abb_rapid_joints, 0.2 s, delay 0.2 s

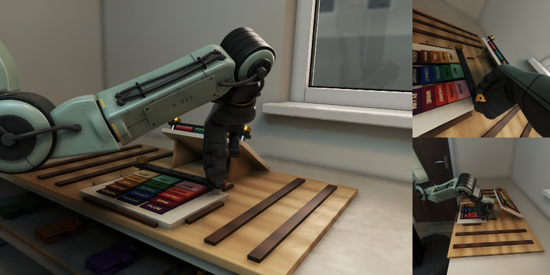R joints 56 21 94 38 -105 -67, 468 -348 70, 0 0 -100, 90 43 0, 15, tips 19 39 148, 31 73 149, 7 73 149, -13 50 70. Torso joints 640. Camera -167 -533 277, 93 31 -20, 32 -95 3
MoveAbsJ [55.8,21.1,94.1,38.0,-105.0,-67.4], vmax, fine, tool0;
g_MoveTo 14.8;
Set_thumb [18.9,39.0,147.6];
Set_index [31.3,72.7,149.1];
Set_middle [6.8,73.0,149.0];
Set_ring [-13.4,49.7,69.7];
Set_torso [640.1];

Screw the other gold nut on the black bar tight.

MoveAbsJ [55.0,16.1,101.6,32.9,-97.7,-52.6], vmax, fine, tool0;
g_MoveTo 0.0;
Set_thumb [23.1,68.7,135.7];
Set_index [28.5,58.4,144.0];
Set_middle [6.8,59.5,142.9];
Set_ring [-13.4,50.9,67.6];
